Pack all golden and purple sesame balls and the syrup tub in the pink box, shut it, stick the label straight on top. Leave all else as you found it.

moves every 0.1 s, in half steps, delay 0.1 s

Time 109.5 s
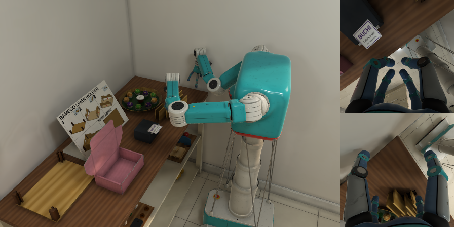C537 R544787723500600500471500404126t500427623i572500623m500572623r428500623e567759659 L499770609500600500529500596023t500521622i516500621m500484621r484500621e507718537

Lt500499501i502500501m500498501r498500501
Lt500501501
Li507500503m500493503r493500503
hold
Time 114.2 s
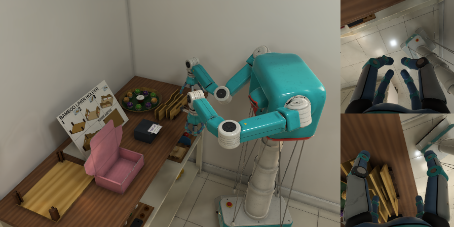C537 R526787684500600500508500400126t500427623i572500623m500572623r428500623e571759634 L527769562500600500492500600026t500520623i519500623m500481623r481500623e560718498

L501498498 B521515560
B521518560
R501496498 B522520560
B522523559
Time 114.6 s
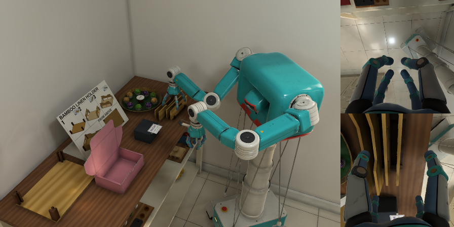C537 R498787655500600500531500405126t500427623i572500623m500572623r428500623e553759617 L528770536500600500468500595026t500520623i519500623m500481623r481500623e576718482

B521525558
B520527555
R503498500 B519530549
B518532543
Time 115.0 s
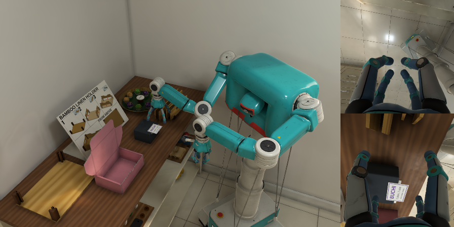C537 R476787621500600500553500415126t500427623i572500623m500572623r428500623e539759596 L533770512500600500447500585026t500520623i519500623m500481623r481500623e592718471

B516534538
B513536531
B511538523
R504498502 B508540514
